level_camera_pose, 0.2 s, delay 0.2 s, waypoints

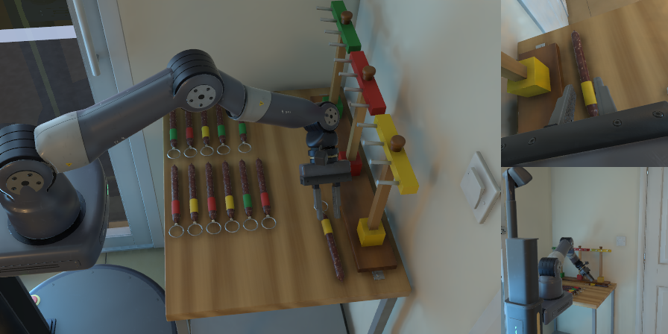R 188 1021 751, 10 71 -70, -99 1 -13, 29. Base. Camera 1078, 1 75 66, 100 -1 0
R547755438510571430401501487029 B500500500

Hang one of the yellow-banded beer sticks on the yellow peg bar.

R547764438510572431401501487029
